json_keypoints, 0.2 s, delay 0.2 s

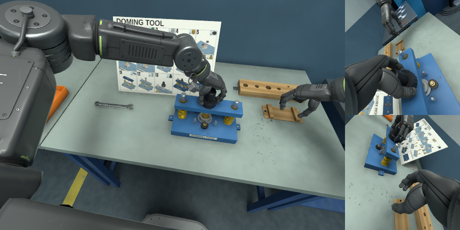R 511 -316 133, 1 0 -100, 54 84 0, 40, tips 12 13 105, 20 65 105, 5 66 105, -8 34 56, -18 33 50. L 509 -53 139, 0 2 -100, -31 95 2, 45, tips 20 -10 105, 19 -67 105, 5 -68 105, -8 -33 48, -18 -34 43. Base. Head 9 53. Camera 126 10 548, 59 10 -80, 16 -99 0
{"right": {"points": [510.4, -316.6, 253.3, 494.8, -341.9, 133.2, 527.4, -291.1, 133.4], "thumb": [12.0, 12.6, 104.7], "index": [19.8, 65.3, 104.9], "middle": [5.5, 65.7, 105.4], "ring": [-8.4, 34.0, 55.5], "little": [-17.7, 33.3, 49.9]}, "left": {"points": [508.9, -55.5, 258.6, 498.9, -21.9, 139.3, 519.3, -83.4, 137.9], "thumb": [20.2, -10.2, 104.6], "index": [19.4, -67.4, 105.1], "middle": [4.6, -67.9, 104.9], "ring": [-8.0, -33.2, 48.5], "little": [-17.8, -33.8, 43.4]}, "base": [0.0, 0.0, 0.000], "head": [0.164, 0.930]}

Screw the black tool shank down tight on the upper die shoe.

{"right": {"points": [511.9, -316.8, 252.3, 496.1, -342.3, 132.2, 528.7, -291.3, 132.3], "thumb": [12.1, 12.7, 104.7], "index": [19.8, 65.0, 104.9], "middle": [5.4, 66.1, 105.3], "ring": [-8.4, 34.0, 55.4], "little": [-18.4, 33.3, 49.2]}, "left": {"points": [510.7, -52.0, 258.6, 515.2, -28.6, 138.6, 505.6, -76.2, 138.7], "thumb": [9.9, -22.2, 102.5], "index": [20.2, -60.3, 104.2], "middle": [5.4, -61.3, 103.5], "ring": [-8.8, -35.0, 47.7], "little": [-18.0, -35.5, 42.8]}, "base": [0.1, 0.0, 0.000]}
